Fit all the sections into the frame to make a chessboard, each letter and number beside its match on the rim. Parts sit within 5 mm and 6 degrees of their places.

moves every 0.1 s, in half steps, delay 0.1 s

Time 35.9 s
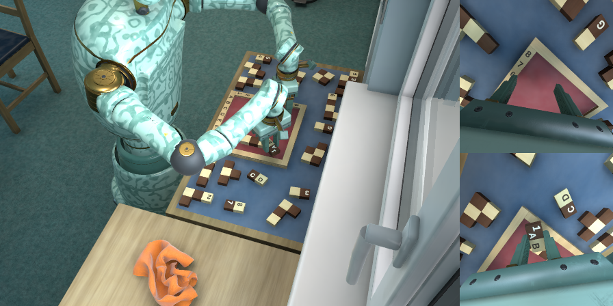C551 R517761466500600499421499439028e462711418 L534762514500600499517499401075e521706584

R466498603502394500500 L577500592500462500500e492502565
R464498603502394500500 L577502590502462500500e490504554
R460502603500394502500 L579504591502460500500
R456504602500396502500 L579506591500462500500
R452506604500394500500 L577508590500462500500
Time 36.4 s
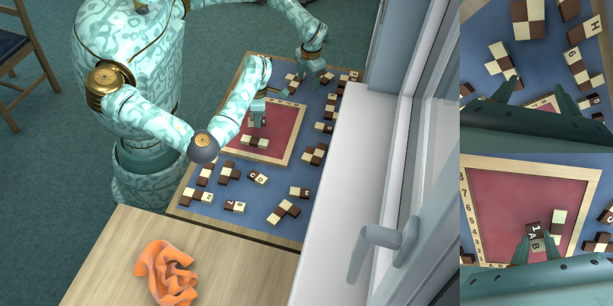C551 R507761494500600500509500400028e470717431 L556763540500600499552500414075e519706601

R450510607500394500500e521538578 L566510579500466500500
R450514605500398502500e516544585 L554510566502472498500
R454516592500408502500e509540579 L540510548502482498500
R461518577500424500500e504536570 L523506527500488498500
R472514554500446500500 L509502511
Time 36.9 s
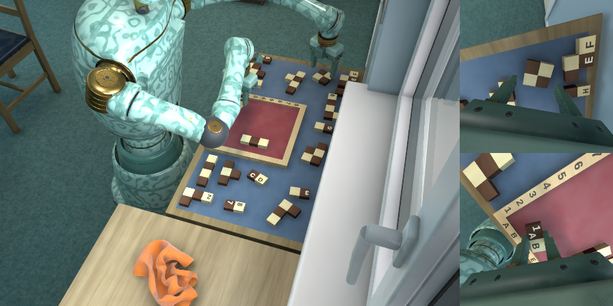C551 R494764521499600499585500448028e475726452 L571766558500600499571500430075e518706606

R482508534500466500500
R490502515
R496500504502496500500
hold
hold
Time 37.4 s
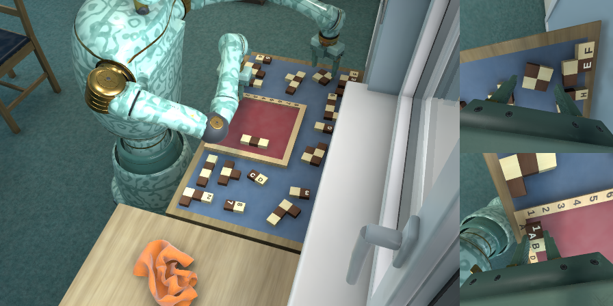C551 R491766527499600500595501468028e475730460 L572766558500600499573499431075e517707607

L500498500
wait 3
R500500500 L500504498
R502502502500502500500 L500510498
R502508502 L500514498
R500514502 L500518500
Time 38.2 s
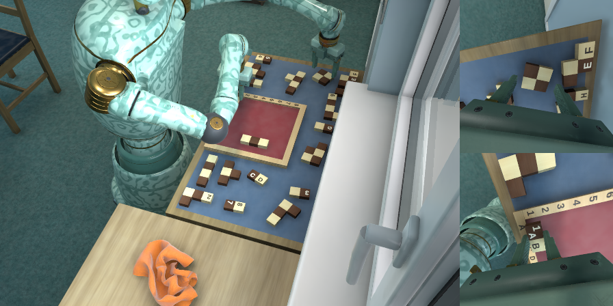C551 R491766527499600500594501467028e475731460 L572767558500600499573499431075e518707606

R498516500 L500520500
R498514500 L500520500
R496512504 L498516500
R497508506 L498514500
R499504506 L500510500
